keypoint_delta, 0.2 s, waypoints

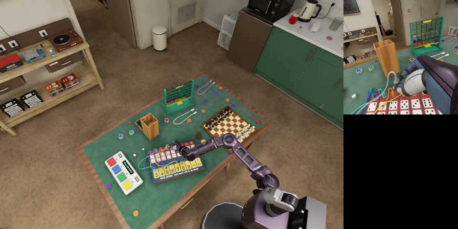R -15 1271 633, -76 65 7, 7 -2 100, 1, tips 13 31 105, 13 51 106, 6 37 54, -9 36 48, -19 34 44. Base. Camera 1472, 0 81 59, 100 0 0

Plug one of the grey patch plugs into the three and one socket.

R508541513499497533503498524t500508497i502490497m500500499r500500500l500500500 B500500500
